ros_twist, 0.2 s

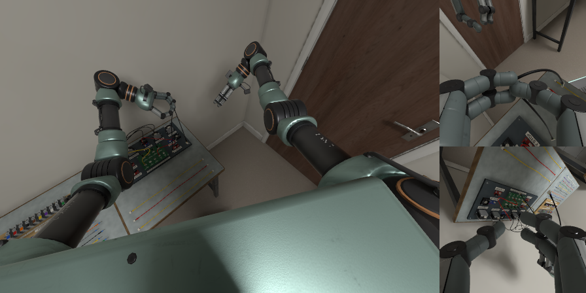R 639 -127 329, -19 68 -71, -81 29 50, 18, tips 0 -18 146, 12 17 147, -12 17 147. L 607 72 354, -11 -82 -56, -93 29 -23, 0, tips 0 5 129, 12 -3 130, -12 -3 131. Base. Camera 122 -15 812, 49 -11 -86, -22 -98 0

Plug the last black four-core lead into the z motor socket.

right_twist: {linear: {x: 0.000, y: 0.000, z: 0.000}, angular: {x: 0.00, y: 0.00, z: 0.00}}
right_gripper: {position: 0.018}
right_thumb: {thumb_x: 0.000, thumb_y: 0.000, thumb_z: 0.000}
right_index: {index_x: 0.000, index_y: 0.000, index_z: 0.000}
right_middle: {middle_x: 0.000, middle_y: 0.000, middle_z: 0.000}
left_twist: {linear: {x: 0.043, y: -0.163, z: 0.151}, angular: {x: -0.43, y: -0.29, z: -0.36}}
left_gripper: {position: 0.000}
left_thumb: {thumb_x: 0.000, thumb_y: 0.000, thumb_z: 0.000}
left_index: {index_x: 0.000, index_y: 0.000, index_z: 0.000}
left_middle: {middle_x: 0.000, middle_y: 0.000, middle_z: 0.000}
cmd_vel: {linear: {x: 0.000, y: 0.000}, angular: {z: 0.00}}
